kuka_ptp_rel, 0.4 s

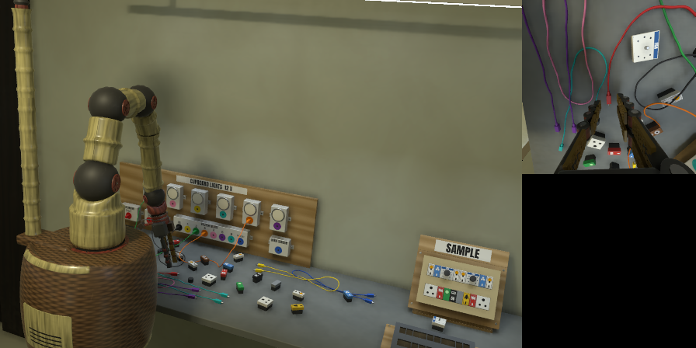R joints -11 20 62 83 -48 19 128, 498 21 64, 7 -24 -97, 95 32 -1, 33. Torso joints 433. Base. Camera -1093 -902 968, 91 32 -27, 35 -93 8

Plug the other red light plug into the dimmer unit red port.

PTP_REL {A1 0.11, A2 4.45, A3 1.72, A4 -4.38, A5 -3.38, A6 -1.31, A7 4.17}
GRIP(22.7)
